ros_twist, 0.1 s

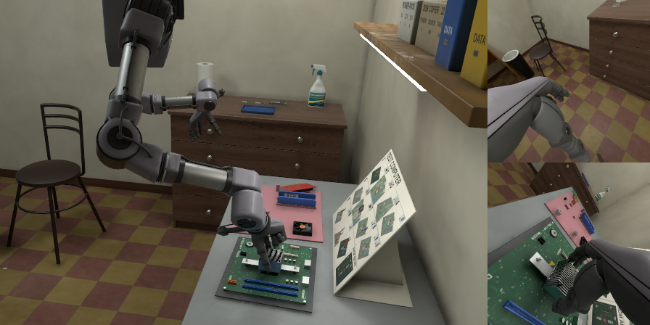R 351 -417 53, 32 -11 -94, 31 95 0, 70, tips 15 4 124, 24 89 125, 5 89 125, -11 40 61, -27 39 55. L 219 359 139, 39 3 -92, 69 -67 27, 96, tips 15 12 123, 26 -105 124, 5 -106 125, -16 -106 122, -40 -102 103. Base. Camera 143 -1356 713, 12 92 -38, 99 -11 4

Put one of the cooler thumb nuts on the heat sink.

right_twist: {linear: {x: 0.000, y: 0.000, z: 0.000}, angular: {x: 0.00, y: 0.00, z: 0.00}}
right_gripper: {position: 0.069}
right_thumb: {thumb_x: 0.000, thumb_y: 0.012, thumb_z: 0.001}
right_index: {index_x: 0.000, index_y: 0.000, index_z: 0.000}
right_middle: {middle_x: 0.000, middle_y: 0.000, middle_z: 0.000}
right_ring: {ring_x: 0.001, ring_y: -0.001, ring_z: 0.010}
right_little: {little_x: 0.001, little_y: -0.004, little_z: 0.016}
left_twist: {linear: {x: 0.000, y: 0.000, z: 0.000}, angular: {x: 0.00, y: 0.00, z: 0.00}}
left_gripper: {position: 0.096}
left_thumb: {thumb_x: 0.000, thumb_y: 0.000, thumb_z: 0.000}
left_index: {index_x: 0.000, index_y: 0.000, index_z: 0.000}
left_middle: {middle_x: 0.000, middle_y: 0.000, middle_z: 0.000}
left_ring: {ring_x: 0.000, ring_y: 0.000, ring_z: 0.000}
left_little: {little_x: 0.000, little_y: 0.000, little_z: 0.000}
cmd_vel: {linear: {x: 0.000, y: 0.000}, angular: {z: 0.00}}
